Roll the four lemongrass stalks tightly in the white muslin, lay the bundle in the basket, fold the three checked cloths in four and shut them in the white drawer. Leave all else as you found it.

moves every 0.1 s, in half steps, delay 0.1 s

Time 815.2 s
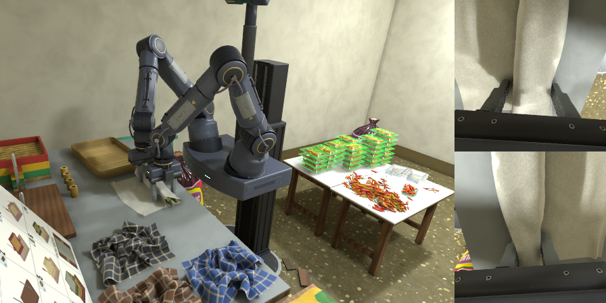C523 R430651520500600500422500437027e430534573 L453651490500600500578500562064e505532480

hold
hold
L504502500500500500495
hold
hold
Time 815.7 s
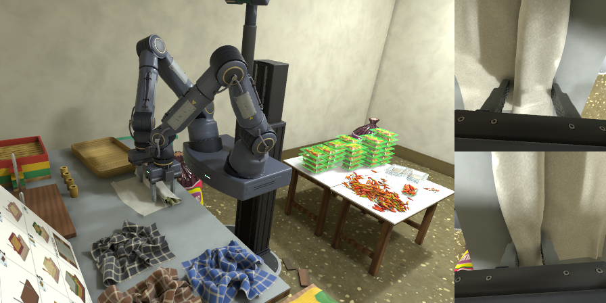C523 R430651520500600500422500437027e430534573 L453651490500600500578500563064e505532480

hold
L502502500500500500495
L502502498500500502495
L502502498500500502495
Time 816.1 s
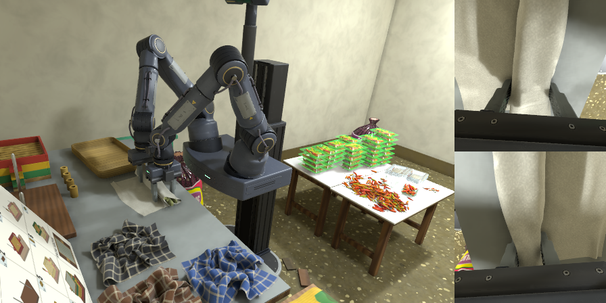C523 R430651520500600500422500438027e430534573 L454651490500600500578499563056e505532480

L502500498500500500495
L502502500500500500495
R504502500 L502502500500500500495
L502502500498500500495
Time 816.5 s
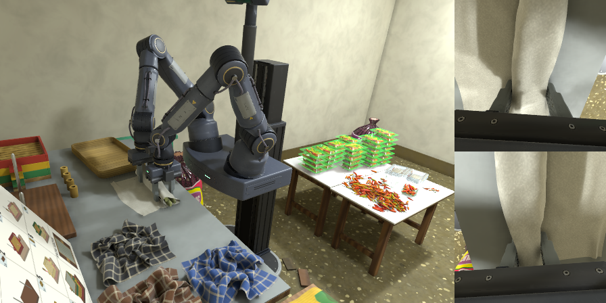C523 R430651520500600500422500438025e430534573 L453651490500600500578500563046e505532480

R504502500500500500504 L502500500498500500495
L502502500500500502500
R504502498 L502502500500500502495
hold
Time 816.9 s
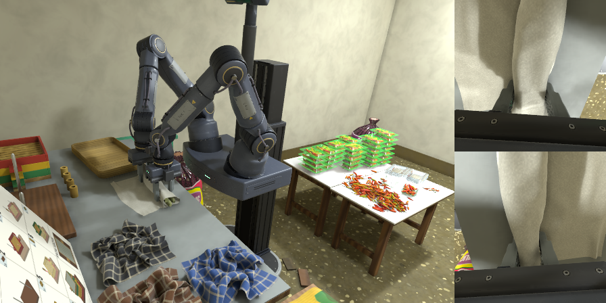C523 R430651520500600500422500438023e430533573 L453651490500600500578500563038e505532480

R502502498500500500504 L504502500500500500495
R502502500
L502502498500500500495
hold
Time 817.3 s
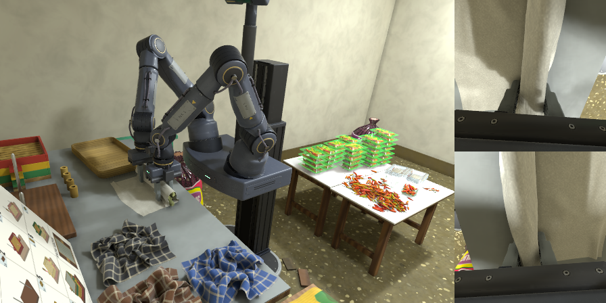C523 R430651520500600500422500438022e430534573 L453651490500600500578500563028e505532480

L502502500500500500495
hold
L502502500500500500495
hold
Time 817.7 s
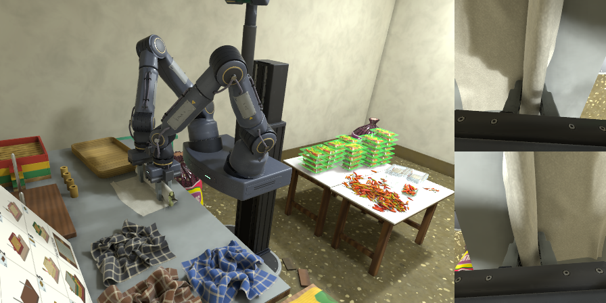C523 R430651520500600500422500438022e430534573 L453651490501600500578500563021e505532480

L502502498500500500496
hold
hold
R506500503 L506504503
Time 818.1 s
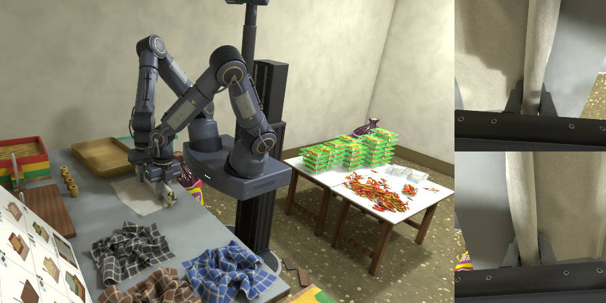C523 R430651520500600500422500438022e430534573 L453650490501600500578499562020e505532480

R510500505 L510502503500500502500
R514500505 L514502505
R515500507 L515502507
R515500509 L515502509
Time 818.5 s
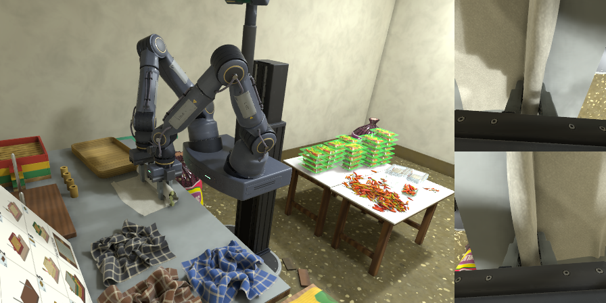C523 R431651521500600500422500438022e430533573 L455650491500600500578500562020e506531481

R513500509 L515502509
R513500507 L515502507
R515502507 L515502507
R511502507 L511502507
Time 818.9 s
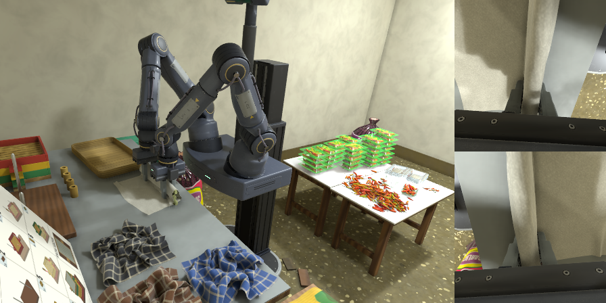C523 R434650522500600500422500438022e431532574 L457650493500600500578500562020e507530482

R508500505 L508502505
R506500503
L504502500
hold
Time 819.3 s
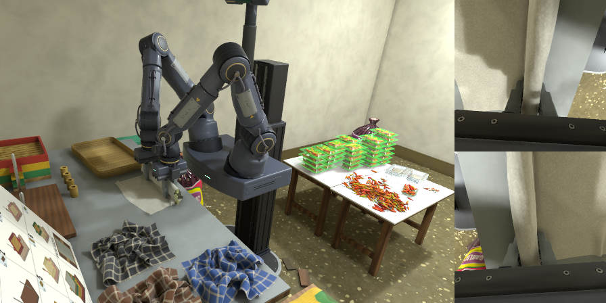C523 R435650523500600500422500438022e432532574 L458650494500600500578500562020e507530482

hold
L504502500500500500505
hold
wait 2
L502502498
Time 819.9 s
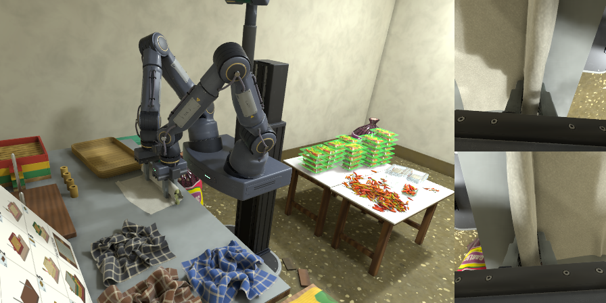C523 R435650523500600500422500438022e432532574 L458650494500600500578500562020e507530482

R502498498 L502498498
R502492498 L502494498
R502486500 L502488498
R502484500 L500484500
R502484500 L500482498
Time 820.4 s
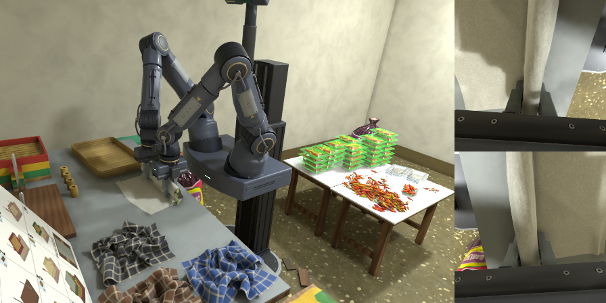C523 R435649523500600500422500438022e432531575 L458649494500600500578500562019e509529482

R502484498 L502484498
R502486498 L502488498
R502492500 L502492500
hold
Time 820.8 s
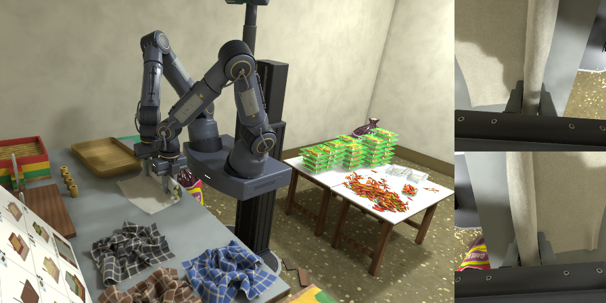C523 R434645523500600500422500438022e433530577 L458645494500600500578500562019e511528483

hold
hold
hold
R500488496 L500490496
R497474494 L495476493
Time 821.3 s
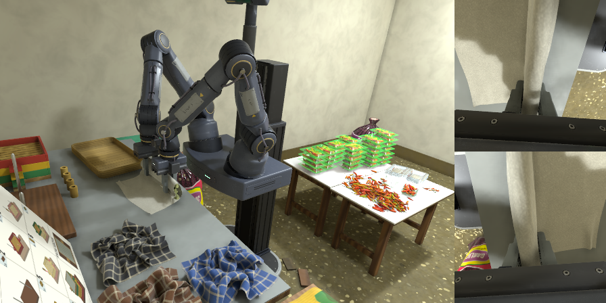C523 R434645523500600500422500438022e433530578 L458645494500600500578500562019e511528483

R491462491 L491460491
R489454489 L489452489
R485448487 L485448487
R485450487 L485450485
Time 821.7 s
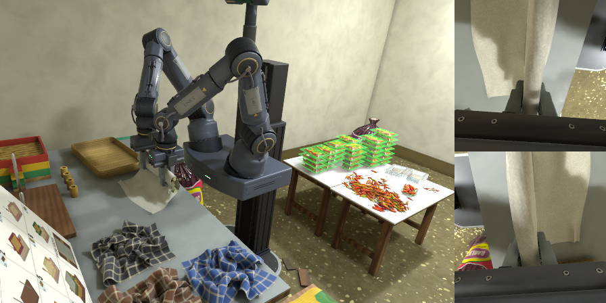C523 R432636521500600500422500438022e434528582 L455636492500600500578500562019e516526483

R483454484 L481454484
R480456482 L480456482
R476458480 L476458480
R474460478 L474462478
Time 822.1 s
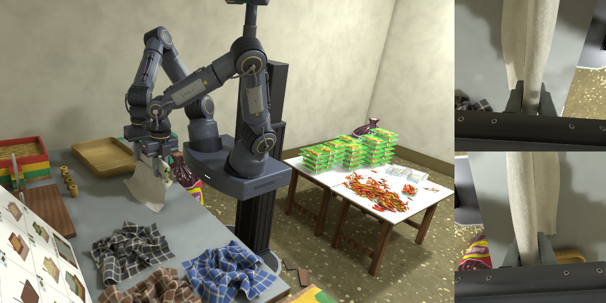C523 R427626518500600500422500438022e434526585 L451626488500600500578500562019e519525484

R470462475 L470462475
R468464473 L468466473
R468470473 L466470473
R467474471 L467474471
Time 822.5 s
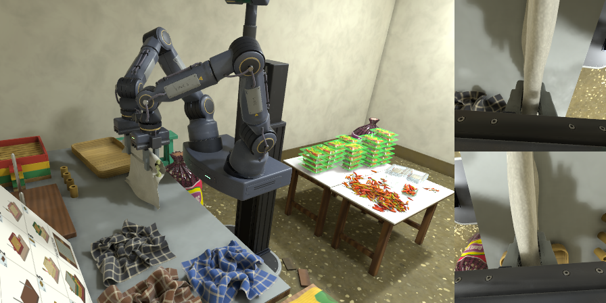C523 R420618512500600500422500438022e433527584 L444618483500600500578500562019e518525484

R465482471 L465482471
R461486468 L461488468
R461494468 L461494468
R459498466 L461498466
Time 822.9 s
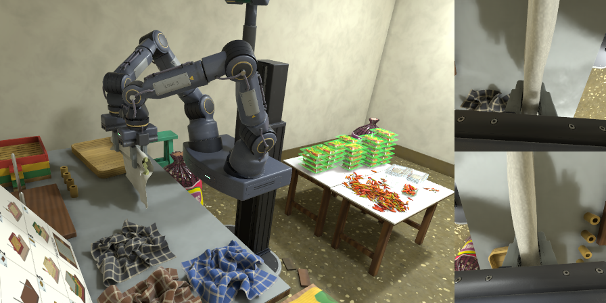C523 R412614506500600500422500438022e431530580 L435615477500600500578500562019e512528482

R463502468 L463502468
R468506475 L468508473500500502505
R481516484 L482516482
R493524491 L493524491
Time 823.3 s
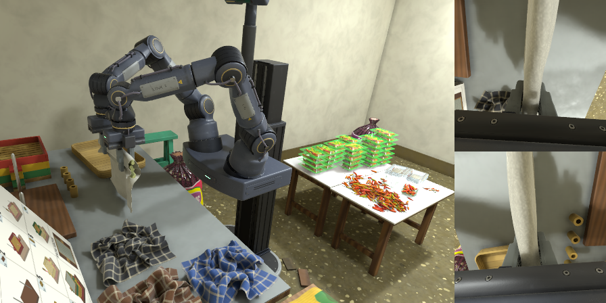C523 R404615500500600500422500438022e428535574 L427615471500600500579500562019e505532480

R506536503 L506536503
R519544512 L517546512500498500500
R527548517 L527548517
R529548517 L528548519
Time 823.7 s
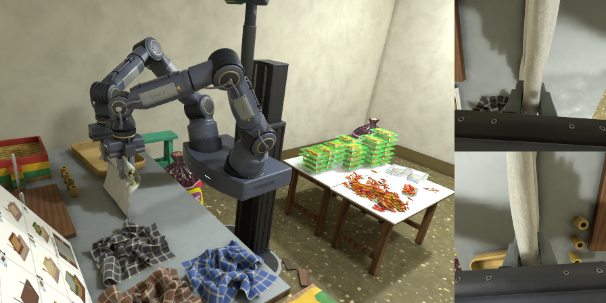C523 R405623501500600500422500438022e427536573 L429623472500600500578500562019e504534478

R528546519 L528546519
R528544519 L526544519
R528544519 L528544519
R528544519 L528544519
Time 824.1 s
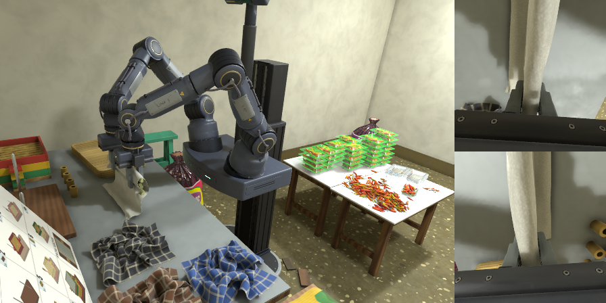C523 R410633505500600500422500438022e426536573 L434633475500600500578500562019e504534478

R532544521 L530546521
R532544523 L532544521
R534544523 L532542523
R534542523 L534542523
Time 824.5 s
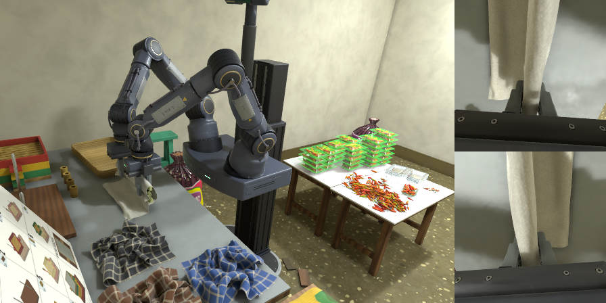C523 R416642509500600500422500438022e427536573 L440642480500600500578500562019e504534478

R534538523 L534538523
R534532521 L534532521
R528522519 L528522519
R521514514 L519514514
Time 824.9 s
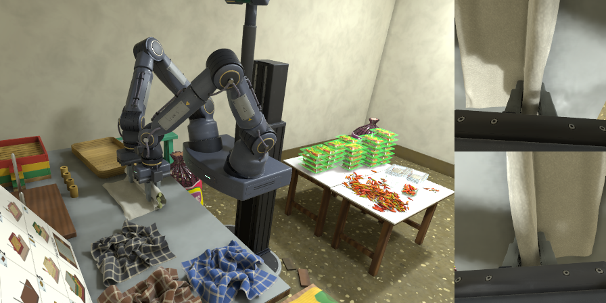C523 R423649514500600500422500438022e427536572 L446649485500600500578500562019e503534479

L511506507
hold
hold
hold
R510502505500500500515 L508502503500500500518
